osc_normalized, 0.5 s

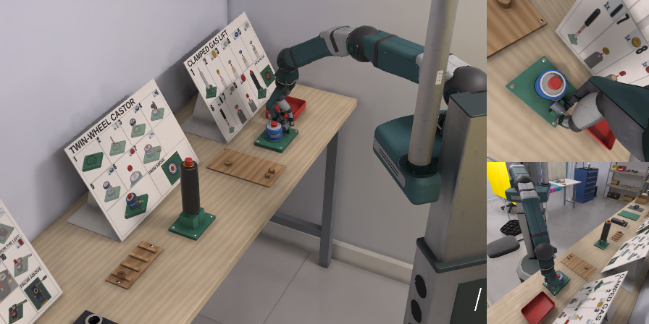R 665 243 38, -27 -40 -88, 61 63 -48, 7, tips 16 31 124, 15 60 126, 7 44 66. Base. Camera -1292 923 1374, 78 -21 -59, -27 -96 -1

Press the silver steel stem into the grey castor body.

[0.004, 0.013, 0.071, 0.000, 0.000, 0.000, 0.72, 0.000, -0.007, 0.000, 0.003, 0.010, -0.003, 0.000, -0.009, 0.033, 0.000, 0.000, 0.000]
